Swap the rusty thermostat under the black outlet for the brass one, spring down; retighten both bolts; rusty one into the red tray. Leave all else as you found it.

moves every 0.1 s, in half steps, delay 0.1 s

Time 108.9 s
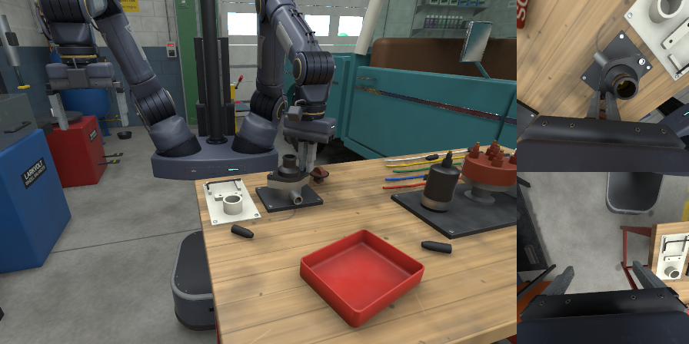C523 R413539402500600500596500528110e392467476 L532568408500600500418500558009e513470474

L500498502500550500500
L500500502500596500500
L500500502500622500500
L500500502500626500500
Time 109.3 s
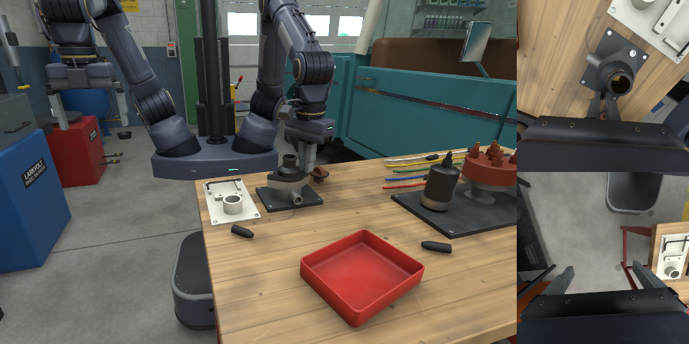C523 R413539402500600500596500528110e392467476 L532568408500600500442500581009e517470475

L500500502500628500500
L500500502500628500500
L500500502500626500500
L500500502500628500500
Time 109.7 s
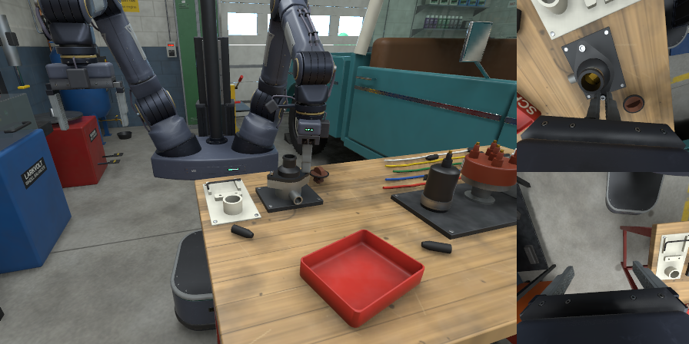C523 R413539402500600500596500528110e392467476 L532568408500600500526500597009e524470476

L500500502500626500500
L500500502500628500500
L500500502500628500500
L500500502500626500500
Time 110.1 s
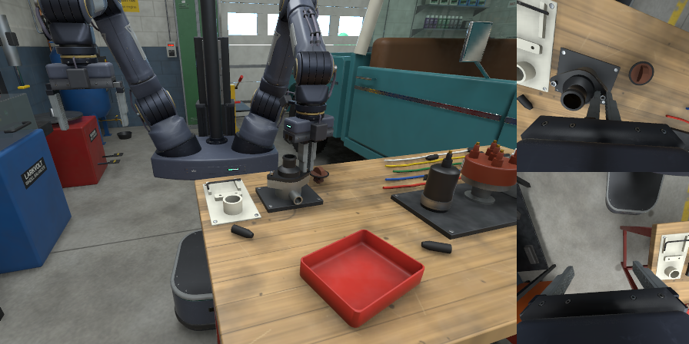C523 R413539402500600500596500528110e392467476 L532568408500600500592500539009e531471477

L500500502500628500500
L500500502500628500500
L500500502500626500500
L500500502500626500500
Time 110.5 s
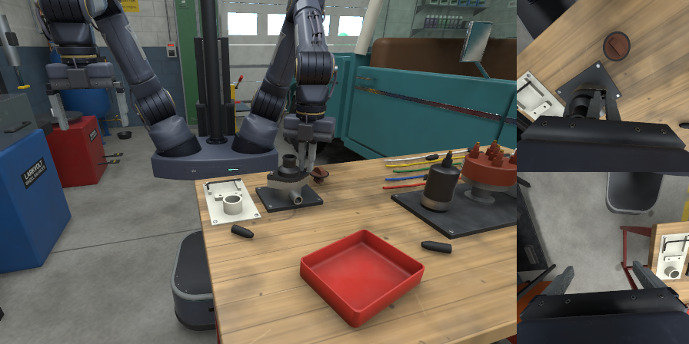C523 R413539402500600500596500528110e392467476 L532568408500600500588500453009e536472478

L500500502500626500500
L500500502500628500500
L500500502500628500500
L500500502500618500510
